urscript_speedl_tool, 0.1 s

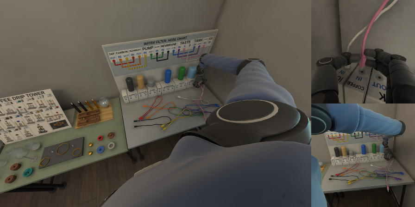R 502 850 925, 29 95 12, -89 31 -33, 7, tips 0 -16 157, 15 10 161, -15 16 160. Base. Head -34 52. Camera 905, 0 79 62, 100 0 0

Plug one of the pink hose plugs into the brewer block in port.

speedl(in_tool([-0.031, -0.001, 0.006, -0.02, 0.07, 0.01]), a=5)
rq_move(255)
set_thumb([0.000, 0.000, 0.000])
set_index([0.000, 0.000, 0.000])
set_middle([0.000, -0.010, 0.000])
set_base([0.000, 0.000, 0.00])
set_head([0.00, 0.00])
